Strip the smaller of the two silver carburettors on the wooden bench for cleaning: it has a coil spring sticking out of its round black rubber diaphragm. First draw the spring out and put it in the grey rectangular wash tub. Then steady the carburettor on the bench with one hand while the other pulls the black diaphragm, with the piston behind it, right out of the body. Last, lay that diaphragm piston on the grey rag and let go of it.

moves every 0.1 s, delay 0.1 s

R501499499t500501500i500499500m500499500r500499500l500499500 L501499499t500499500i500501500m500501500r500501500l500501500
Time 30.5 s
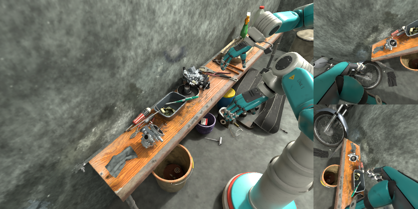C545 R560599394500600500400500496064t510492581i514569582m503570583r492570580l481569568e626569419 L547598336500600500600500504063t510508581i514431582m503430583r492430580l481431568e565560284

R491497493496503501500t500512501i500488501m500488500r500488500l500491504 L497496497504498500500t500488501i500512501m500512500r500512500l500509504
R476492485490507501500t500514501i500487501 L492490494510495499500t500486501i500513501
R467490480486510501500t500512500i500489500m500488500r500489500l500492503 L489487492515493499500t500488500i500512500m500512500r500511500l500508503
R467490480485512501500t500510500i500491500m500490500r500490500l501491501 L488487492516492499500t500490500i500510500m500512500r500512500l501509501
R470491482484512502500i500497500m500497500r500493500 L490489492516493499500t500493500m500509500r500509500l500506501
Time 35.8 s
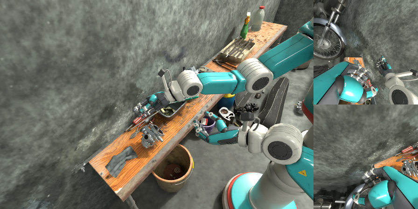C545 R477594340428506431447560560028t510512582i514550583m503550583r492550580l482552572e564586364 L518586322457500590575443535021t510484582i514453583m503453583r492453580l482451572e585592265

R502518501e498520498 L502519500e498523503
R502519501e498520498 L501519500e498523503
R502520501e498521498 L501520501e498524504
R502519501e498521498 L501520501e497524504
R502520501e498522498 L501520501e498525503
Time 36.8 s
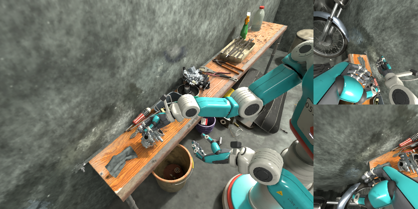C545 R477617340428506431447560560028t510512582i514550583m503550583r492550580l482552572e564612361 L518608322457500590575443535021t510484582i514453583m503453583r492453580l482451572e585619267

R502520501e498523498 L501521500e498524503
R502521501e498522498 L501521500e498525503
R502521501e498522498 L502521501e498525504
R502520501e498522498 L502520501e497524504
R502520501500500500500e498522498 L501521501e497524503
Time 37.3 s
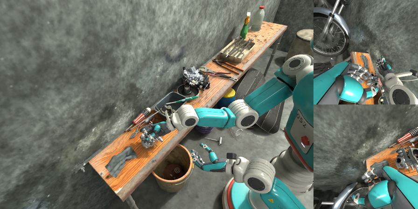C545 R477629340428506431447560560028t510512582i514550583m503550583r492550580l482552572e564625360 L518620322457500590575443535021t510484582i514453583m503453583r492453580l482451572e585632268

R502520501e497522498 L501520501e497524503
R502520501e498522498 L501520501e498525504
R502519500e497521498 L501520500e498524504
R502518500e497521498 L501519500e497523503
R501519501e497521497 L502519501e497523503
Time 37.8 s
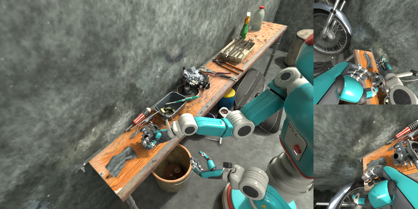C545 R477639340428506431448560560028t510512582i514550583m503550583r492550580l482552572e564638359 L518631322457500590575443535021t510484582i514453583m503453583r492453580l482451572e585645270

R501520501e497522497 L502520501e497524504
R502521501e498523497 L501522501e498525504
R502520500e498523498 L501521500e497525504
R501520500e497522498 L501519500e497525504
R501521501e497522497 L501520501e497525505
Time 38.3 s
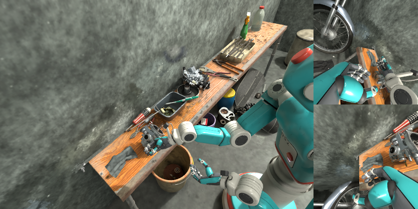C545 R477651340428506431448560560028t510512582i514550583m503550583r492550580l482552572e564651357 L518642322457500590575443535021t510484582i514453583m503453583r492453580l482451572e584658271

R502521501e498522496 L501521501e498525505
R502519501e498522497 L501520501e498525505
R502519501e497522497 L501519500e498525505
R501518500e497521496 L501519500e497525505
R501515500e497521495 L502516501e495524505
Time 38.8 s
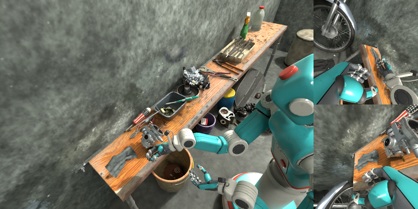C545 R477662340428506431448560560028t510512582i514550583m503550583r492550580l482552572e564663355 L518653322457500590575443535021t510484582i514453583m503453583r492453580l482451572e584672273

R501512501e496518496 L502512501e494522505
R502508501e497512496 L501508501e496516506
R502504500e499505496 L501505501e498510506
Re499501498 Le500505505
hold
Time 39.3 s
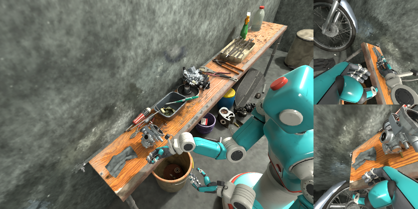C545 R477667340428506431448560560028t510512582i514550583m503550583r492550580l482552572e563672352 L518658322457500590575443535021t510484582i514453583m503453583r492453580l482451572e582682276

R501500501
hold
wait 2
Rm500511500
Rm500517501
Rm500517500
